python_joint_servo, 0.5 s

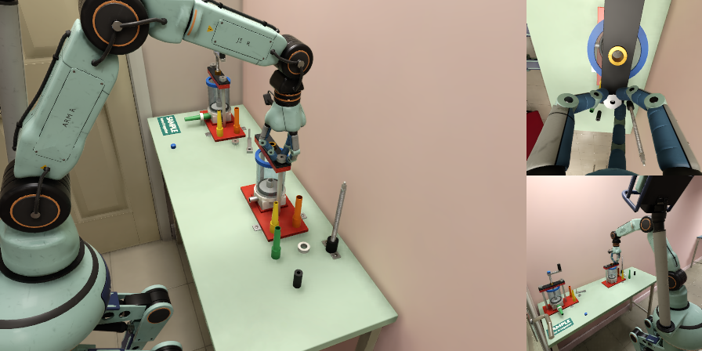R joints -2 15 87 0 67 26, 504 15 208, -1 0 -100, 91 -41 0, 17, tips 0 -18 146, 14 3 145, -7 15 144. Torso joints 107. Base. Camera 158 -691 741, 31 73 -60, 93 -36 3
arm.servo_j([-0.028, 0.256, 1.511, -0.005, 1.162, 0.451])
arm.gripper.move(0.017)
arm.move_thumb(0.000, -0.018, 0.146)
arm.move_index(0.014, 0.003, 0.145)
arm.move_middle(-0.007, 0.015, 0.144)
torso.move(0.107)
base.move(0.000, 0.000, 0.000)

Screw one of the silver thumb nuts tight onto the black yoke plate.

arm.servo_j([-0.017, 0.259, 1.506, -0.007, 1.174, 0.807])
arm.gripper.move(0.012)
arm.move_thumb(0.000, 0.007, 0.131)
arm.move_index(-0.016, -0.009, 0.122)
arm.move_middle(0.012, -0.007, 0.128)
base.move(-0.001, 0.000, 0.000)
